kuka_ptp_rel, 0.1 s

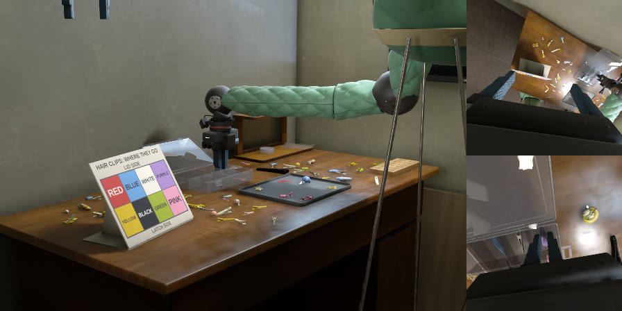R joints 19 31 -17 77 34 -89 20, 765 -475 19, 0 0 -100, -23 -97 0, 14. L joints 87 24 -87 87 -93 91 -117, 850 -6 470, 0 0 -100, 0 -100 0, 110. Torso joints 904. Base. Camera -112 1153 450, 45 -87 -20, -89 -46 0

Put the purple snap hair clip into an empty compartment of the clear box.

R: PTP_REL {A1 0.03, A2 -0.03, A3 -0.03, A4 -0.08, A5 -0.02, A6 0.05, A7 -0.01}
R: GRIP(28.7)
